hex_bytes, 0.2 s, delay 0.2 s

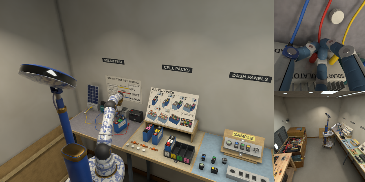R -261 1065 1644, -22 96 17, -81 -28 52, 1, tips 0 -8 147, 12 3 149, 2 6 144. Base. Camera 1114, -2 44 90, 100 6 0

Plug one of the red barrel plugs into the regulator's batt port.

8138008007FF8277EFFFF800800800800800800800800800800800800
